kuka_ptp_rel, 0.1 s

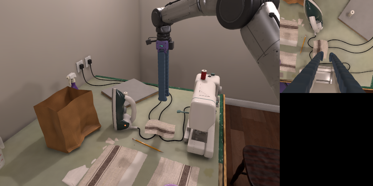R joints 44 42 65 -3 75 -43, 608 -589 202, -6 -1 -100, -2 -100 1, 31. Torso joints 62. Camera 398 376 748, 30 -82 -48, -94 -34 -1

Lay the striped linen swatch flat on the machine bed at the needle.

PTP_REL {A1 -0.25, A2 0.70, A3 1.81, A4 -0.16, A5 -2.23, A6 -0.24}
